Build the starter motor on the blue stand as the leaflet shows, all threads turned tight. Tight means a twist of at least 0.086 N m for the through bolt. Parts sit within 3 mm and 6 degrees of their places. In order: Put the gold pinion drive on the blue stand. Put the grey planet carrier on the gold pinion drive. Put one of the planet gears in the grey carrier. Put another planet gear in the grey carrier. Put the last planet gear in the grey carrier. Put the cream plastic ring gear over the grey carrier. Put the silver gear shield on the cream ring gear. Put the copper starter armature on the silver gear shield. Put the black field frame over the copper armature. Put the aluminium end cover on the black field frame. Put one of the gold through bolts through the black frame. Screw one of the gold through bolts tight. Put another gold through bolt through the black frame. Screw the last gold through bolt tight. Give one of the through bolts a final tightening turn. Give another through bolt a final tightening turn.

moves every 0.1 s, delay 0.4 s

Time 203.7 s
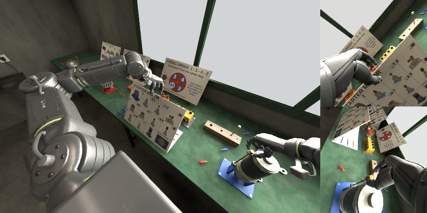C545 R590604292501600500470500595008t514525604i513555605m506536561r492533555l482533549e618535203 L496586363500600500424500436034t512484605i520438605m505437606r492466555l482467550e408552321

Rt498502501i500496500
R501500498500501500500t499503500
R501500498500502500500t499504500i500495500
R500500498500503500500t499504500i500495500
R500500498500506500500t499501499i500497499
R500500498500509500500t500505498i501493497m500500498r500501499l500500499e501502499
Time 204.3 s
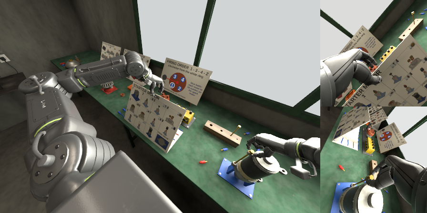C545 R591604292500600500470500595006t513526605i513554605m506536562r492533555l482533550e618535203 L496586363500600500424500436034t512484605i520438605m505437606r492466555l482467550e409552321

R499501498500522500500t501508497i502491496m500500497r500500497l501500498e503511498
R500500498500538500500e504517500
R500499498500554500500t502508497i502490497m500500497r500500498l501500498
R500499499501565499500t502509497i501488496m500500497r500500498l500500498
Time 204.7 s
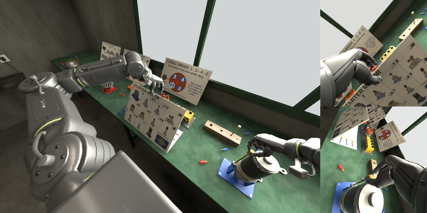C545 R591604292500600500473500596003t513529605i513552606m506536562r492533555l482533550e618535203 L496586363500600500424500436034t512484605i520438605m505437606r492466555l482467550e408552321

R500499500502570499500t502509497i501486495r500500498e493495543
R499499500502573499500m500500497r500500498l500500498e482474560
R500499500501573499500r500500498e469454570
R500499499500573498500t501510497i502487496m500500497r500500498l500501498e455444575
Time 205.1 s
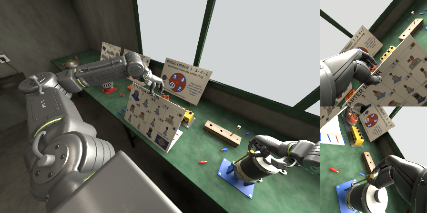C545 R590605292499600498515502599001t513531603i514552605m506536559r492534552l483533547e619539203 L496587363500600500424500436034t512484605i520438605m505437606r492466555l482467550e408552320

R500498499499573498500r500501498e444444573
R500498498499573497500e436450567
R500498498499563498500t502511496i502488496m500501499r500501499l500501499e440462554
R500498498500542498500
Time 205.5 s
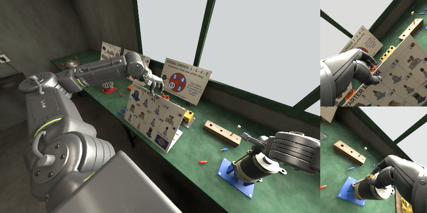C545 R590605292498600499575502566001t513530603i513551605m506536556r492534550l482533545e615533219 L496587363500600500424500436034t512484605i520438605m505437606r492466555l482467550e408552321

hold
R501498498500508499500
Rt501507498i501492498m500501499r500501499
Rt501504499i501496499
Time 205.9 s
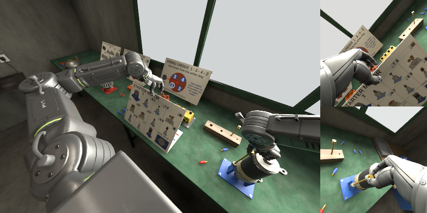C545 R591605292499600500599501487002t513529604i513550605m506537554r492534548l482534544e598517239 L496587363500600500424500436034t512484605i520438605m505437606r492466555l482467550e409552320

Ri500497499m500500501r500501500
R500499498500496500500t500502499i500499499m500499501r500500501
R500500498500490500500t500500499i500500499r500499501
R501500498500472500500t500499500i500501500r500499500
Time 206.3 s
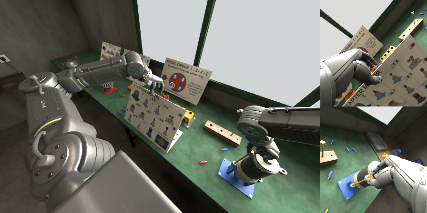C545 R590604292500600500597500475003t513528604i513550605m506538553r492535548l482535543e592514243 L496586363500600500424500436034t512484605i520438605m505437606r492466555l482467550e408552320

R501500498500453500500t500499500i500501500e512490476
R500499498500437501500t500498500i500502500e529499460
R499499498500429501500e547518444
R498499498500426501500e560542431
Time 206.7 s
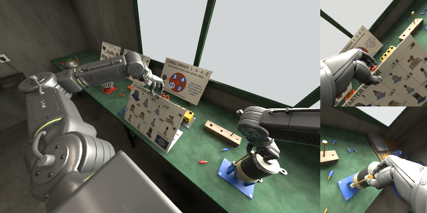C545 R591604292500600500598500481004t513527604i513551605m506537554r492535548l482535543e593514243 L496587363500600500424500436034t512484605i520438605m505437606r492466555l482467550e408552320

R500500498501426500500e558557425
R501499498502426500500e547560425
R502500497502427500500
R501499498502431501500m500500501r500500501l500500501
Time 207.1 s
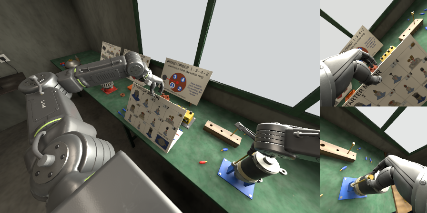C545 R591605292499600498589501546007t513525604i513553605m506537554r492535548l482535543e600514232 L496587363500600500424500436034t512484605i520438605m505437606r492466555l482467550e409552320

R501499498502437501500e506510474
R501497500503447501500e505514486
R501497501503465501500
hold
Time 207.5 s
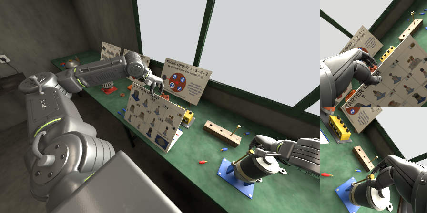C545 R590605292500600497527503596008t513525604i513554605m506537554r492535548l482535543e616530210 L496587363500600500424500436034t512484605i520438605m505437606r492466555l482467550e408552321

hold
hold
hold
Rt498498501i500501501m500499505r500499504l501498504
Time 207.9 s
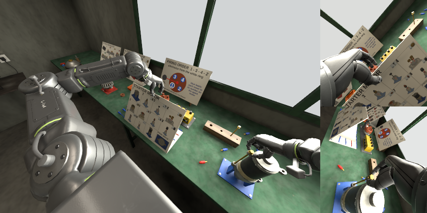C545 R590605292501600499473501596007t514526604i513554605m506537554r492535549l482535544e618534203 L496587363500600500424500436034t512484605i520438605m505437606r492466555l482467550e408552320

R500500499500501500500t498502501i500497501m499499508r500499507l501498506
R500500499500502500500
R501500498500504500500t499503501i500494500e501504498
R501500498500506500500t499504500i500495500e501506499
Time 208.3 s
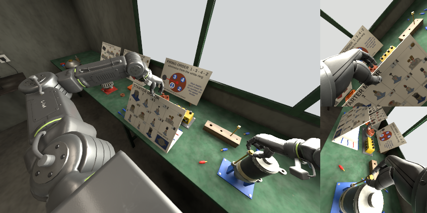C545 R590605292500600500470500595007t514526604i513554605m506537555r492534549l482535544e618535203 L496587363500600500424500436034t512484605i520438605m505437606r492466555l482467550e408552320

R500500498500512500500t500504499i501494498e502508497
R500501498500527500500t500507497i502490496m500500498r500500498l500500498e502511500
R500501498500543500500t501508497i502489496m500500497
R500500499501558500500t502509497i502488496r500500497l501500498
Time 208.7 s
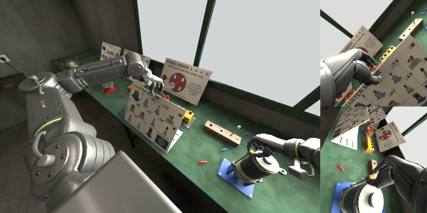C545 R591604292500600500472500596003t513528605i513551606m505536562r492533556l482533550e618535203 L496587363500600500424500436034t512484605i520438605m505437606r492466555l482467550e408552320

R500499499501567499500t502510497i502486495m500500497l501500498e497502532
R500499499502571499500i502485494r500500498e491493547
R499499499501572499500t501510496m500500497r500500498l500500498e481474561
R499499499501573499500i502486495r500500498l500500498e467457570
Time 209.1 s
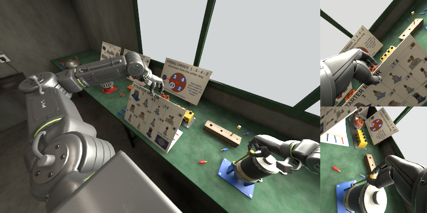C545 R590605292500600498503502600001t513530604i514551606m505536560r492533554l482533548e619538203 L496587363500600500424500436034t512484605i520438605m505437606r492466555l482467550e408552320

R500498499500573498500t501511496m500500497r500500498e453446574
R500498498499573498500e442445571
R500498498499573497500m500500498r500500498l500501498e436452565
R500498498499557498500e447467548
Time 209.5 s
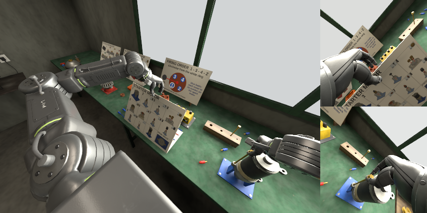C545 R590605292498600499572502569001t513529604i513550605m505536557r492533551l483533546e617536214 L496587363500600500424500436034t512484605i520438605m505437606r492466555l482467550e408552320

R500498498500536498500t502512496m500501498
R500498498r499501499l500501499
Rt503511497i501488496
Rt502507498i500492497
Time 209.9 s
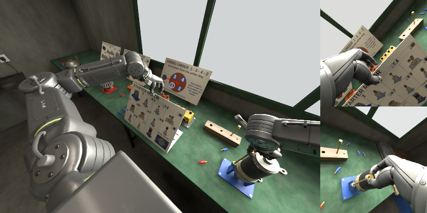C545 R591605292499600500600501496002t513529604i514550605m505536555r492533549l482533544e601520236 L496587363500600500424500436034t512484605i520438605m505437606r492466555l482467550e409552320

Rt502505499i500495499r500501500
R500499499500499500500t501504499i500497499
R500499499500495500500t500501500i501499500
R500500498500486500500t499500500i501500500r500499500
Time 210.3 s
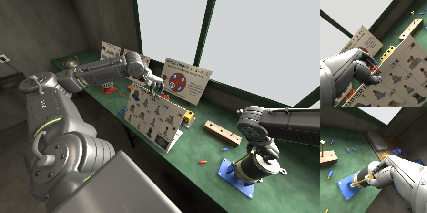C545 R591605292500600500597500475002t513529604i514549605m505537553r492534548l482534543e593515243 L496587363500600500424500436034t512484605i520438605m505437606r492466555l482467550e408552320

R501500498500467500500t500499500i501501500e507493485
R501500498500449500500t500498500i500501500
R500500498500437501500t500497500i500502500e529500459
R499500498500438500500t500497500i500503500e540515452
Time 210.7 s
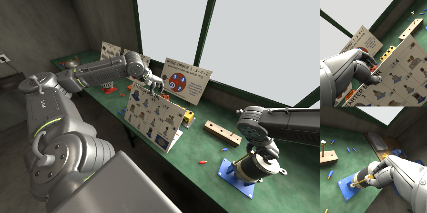C545 R591605292500600500597500478004t513528604i514551606m505537553r492535548l482535543e593515243 L496587363500600500424500436034t512484605i520438605m505437606r492466555l482467550e408552320

R499500498501456500500
R500500498t500499500i499502500m500499503r500500502l500500501
Rm500500505r500500503l500499503
R499499499m500500505r500499503
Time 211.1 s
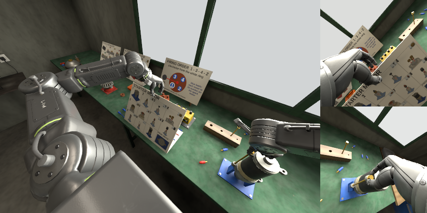C545 R591605292500600499595500531007t513525605i514552606m505537553r492534548l482535543e597513236 L496587363500600500424500436034t512484605i520438605m505437606r492466555l482467550e409552320

Rm500500503r500501504l500499504
R500499498500500500500m500500502r500501503l500499503
Rm500500502r500501503l500499503
hold
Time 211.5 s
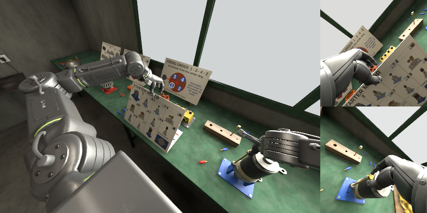C545 R590605292500600500582500557010t513524605i513555606m505537556r492534550l482534545e605517227 L496586363500600500424500436034t512484605i520438605m505437606r492466555l482467550e408552321

R501490500t499498500i499502500m500500502r500500502
R501478502m500500502l501500501
R506472513500495500500e505499488
R514476527500487500500m500500502e510511492
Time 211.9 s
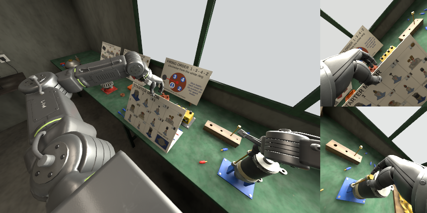C545 R591605292500600500582500557010t513523605i513555606m505537559r492534554l482533549e605517226 L496586363500600500424500436034t512484605i520438605m505437606r492466555l482467550e408552320

R522488542500481500500e515526499
R528498552500477500500
R529508555501475500500
R527515554501474500500
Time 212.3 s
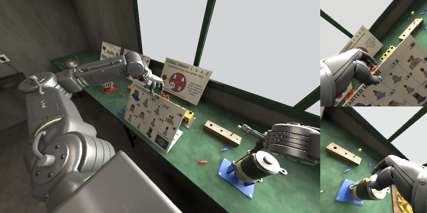C545 R591598294500600500581500559013t512522605i513557606m505537561r492534555l482532550e605515224 L496586363500600500424500436034t512484605i520438605m505437606r492466555l482467550e409552320

R525523550502474500500
R523530547502475500500
R523535544502475500500e496538530
R523539543502475500500
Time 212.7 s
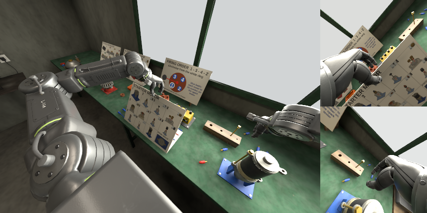C545 R599598311500600499564501577013t512522605i512557606m505537562r492534556l483532550e608523226 L496587363500600500424500436034t512484605i520438605m505437606r492466555l482467550e408552320

R520536538502478500500
R516530531502482499500
R511520520502488499500
hold
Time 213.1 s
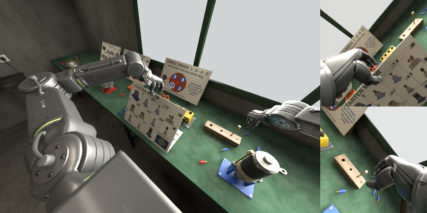C545 R607607326499600498540502592013t512522605i512557606m505537562r492534556l483532550e609534234 L496586363500600500424500436034t512484605i520438605m505437606r492466555l482467550e408552320

R502504503
hold
hold
R500500499
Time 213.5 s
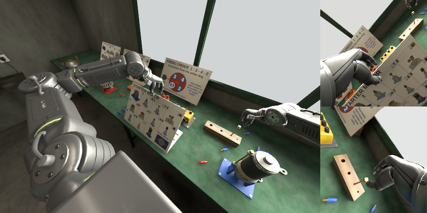C545 R612616336500600499521501598013t512522605i512557606m505537562r492534556l483532550e606546242 L496586363500600500424500436034t512484605i520438605m505437606r492466555l482467550e408552320

hold
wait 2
R502510499500501500500
R504520499500503500500
R504528500
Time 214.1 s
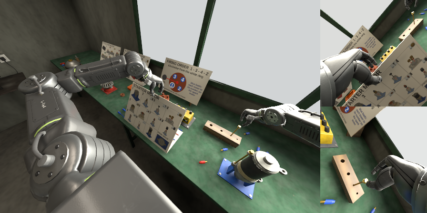C545 R612617337500600500520500598013t512522605i512557606m505537562r492534556l483532550e606548243 L496586363500600500424500436034t512484605i520438605m505437606r492466555l482467550e408552320

R503528499
R502520499
hold
hold
hold
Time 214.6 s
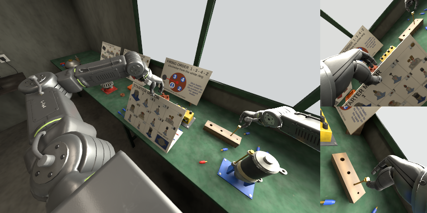C545 R613622337500600500522500598013t512522605i512557606m505537562r492534556l483532550e605552244 L496586363500600500424500436034t512484605i520438605m505437606r492466555l482467550e408552320

hold
hold
hold
Rt501506500i501493500
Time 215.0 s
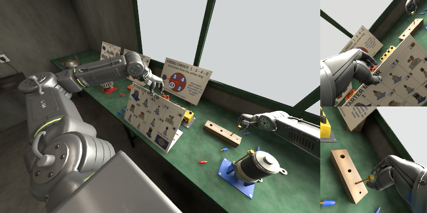C545 R614627337500600500523500597013t512522605i512557606m505537562r492534556l483532550e604555245 L496586363500600500424500436034t512484605i520438605m505437606r492466555l482467550e408552320

hold
Rt500505500i501492500
Rt500505500i501492500
Rt500501500i500497499
Rt501506498i501493497m500500499r500500499l500500499
Rm500500497r500500497l500500498
Ri501495497
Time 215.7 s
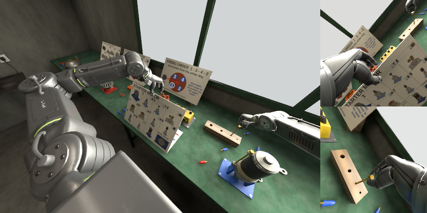C545 R614627337500600500523500597005t513526605i513552606m505537563r492534556l483532550e604555245 L496586363500600500424500436034t512484605i520438605m505437606r492466555l482467550e408552320

Rt500506498m500500497l500500498
Rm500500497r500500498
hold
Rm500500498r500500498l500501499
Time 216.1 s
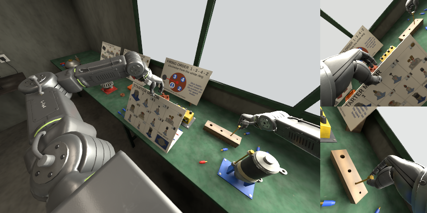C545 R614627337500600500523500597004t513526605i513548606m505537561r492534554l482533549e604555245 L496586363500600500424500436034t512484605i520438605m505437606r492466555l482467550e408552320

R499498498
R499489498e500492501
R500478498e501486499
R500466498e502479497
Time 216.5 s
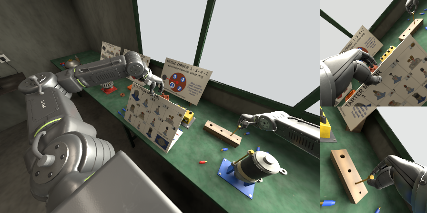C545 R614627337500600500523500597003t513527604i514549606m505537558r492534552l482533547e604555245 L496586363500600500424500436034t512484605i520438605m505437606r492466555l482467550e408552320

R500459498
R499460498
R500465498
R500477498
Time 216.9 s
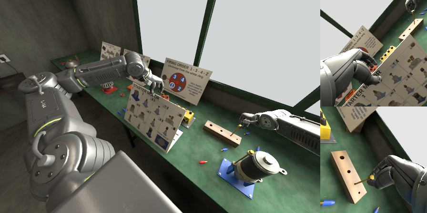C545 R614624337500600500523500597003t513527604i514549606m505537557r492534551l482533546e605553245 L496587363500600500424500436034t512484605i520438605m505437606r492466555l482467550e408552320

hold
hold
hold
hold
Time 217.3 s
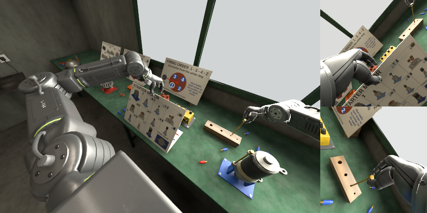C545 R614612337500600500523500597003t513527604i514549606m505537557r492534551l482533546e606546243 L496586363500600500424500436034t512484605i520438605m505437606r492466555l482467550e408552320

B496498500
B485494499
B470488498
R498496494 B458482498
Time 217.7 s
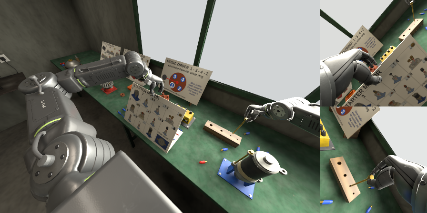C545 R614610337500600500523500597003t513527604i514549606m505537557r492534551l482533546e606544242 L496586363500600500424500436034t512484605i520438605m505437606r492466555l482467550e408552320

B452480498
B455481498
B465486498
B481492499
